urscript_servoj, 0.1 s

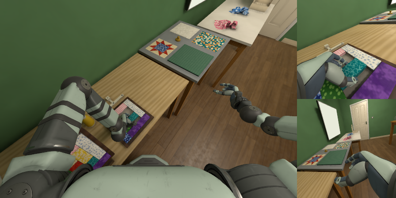R joints 150 65 -25 120 -38 29 -11, 499 -380 255, 68 57 -46, 65 -76 0, 34, tips 13 7 105, 13 71 106, 5 36 62, -8 34 55. L joints 88 10 24 115 24 74 46, 416 115 30, 33 -47 -82, -82 -58 0, 28, tips 13 -11 104, 13 -65 106, 6 -37 52, -9 -36 47. Torso joints 811. Base. Head 0 58. Camera 123 -3 749, 53 0 -85, 0 -100 0
servoj([2.6111, 1.1318, -0.4358, 2.1014, -0.6683, 0.5043, -0.1911]) # right
rq_move(149) # right
set_thumb([0.013, 0.007, 0.105]) # right
set_index([0.013, 0.071, 0.106]) # right
set_middle([0.005, 0.036, 0.062]) # right
set_ring([-0.008, 0.034, 0.055]) # right
servoj([1.5321, 0.1753, 0.4245, 2.0117, 0.4118, 1.2917, 0.7979]) # left
rq_move(166) # left
set_thumb([0.013, -0.011, 0.104]) # left
set_index([0.013, -0.065, 0.106]) # left
set_middle([0.006, -0.037, 0.052]) # left
set_ring([-0.009, -0.036, 0.047]) # left
set_torso([0.811])
set_base([0.000, 0.000, 0.0000])
set_head([0.0012, 1.0138])

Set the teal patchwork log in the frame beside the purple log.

rq_move(151) # right
set_thumb([0.013, 0.008, 0.105]) # right
set_middle([0.005, 0.036, 0.063]) # right
servoj([1.5064, 0.2008, 0.4699, 1.9861, 0.4593, 1.2631, 0.7713]) # left
rq_move(164) # left
set_thumb([0.013, -0.010, 0.104]) # left
set_middle([0.006, -0.038, 0.052]) # left
set_ring([-0.009, -0.037, 0.047]) # left
set_base([0.000, 0.000, 0.0001])
set_head([-0.0003, 1.0117])
